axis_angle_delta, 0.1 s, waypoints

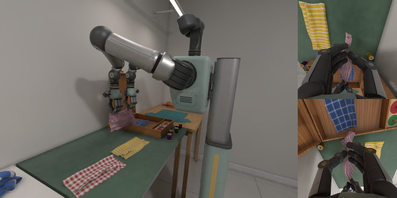R 498 -53 193, 0 0 -100, -100 10 0, 0, tips 0 -9 144, 23 7 147, 0 8 146, -23 8 146. L 511 105 192, -1 -1 -100, 100 -9 0, 0, tips 0 9 144, 23 -7 146, 0 -8 145, -23 -5 147. Base. Camera -93 834 437, 43 -89 -16, -89 -45 5

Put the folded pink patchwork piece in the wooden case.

right rotation: 0.31 -0.39 -0.87 0.2; thumb: 0.0 0.3 -0.1; index: 0.0 0.0 0.0; middle: 0.0 -0.6 -0.3; ring: 0.0 0.0 0.0
left position: -0.1 -0.1 0.0; rotation: 0.26 -0.84 -0.48 0.1; thumb: 0.0 -0.3 -0.1; index: 0.0 0.0 0.0; middle: 0.0 0.5 -0.2; ring: 0.0 0.0 0.0
base: -0.2 -1.2 -5.8
